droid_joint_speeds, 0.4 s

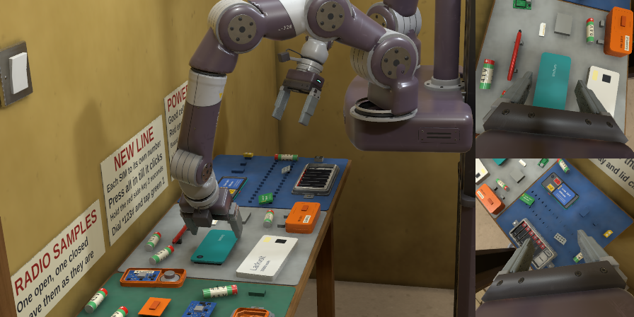R joints 39 -17 87 88 56 41 36, 322 -243 148, 30 46 -83, 82 -57 -1, 86. L joints 28 52 28 85 46 43 17, 401 246 51, -1 -57 -82, -100 4 -1, 85. Torso joints 799. Base. Camera -23 1703 729, 23 -92 -33, -97 -23 -6

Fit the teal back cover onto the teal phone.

[0.00, 0.00, 0.00, 0.00, 0.00, 0.00, 0.00, 0.09, -0.01, 0.01, 0.01, -0.01, 0.01, -0.01, -0.01, 0.10, 0.000, 0.000, 0.000, 0.000]
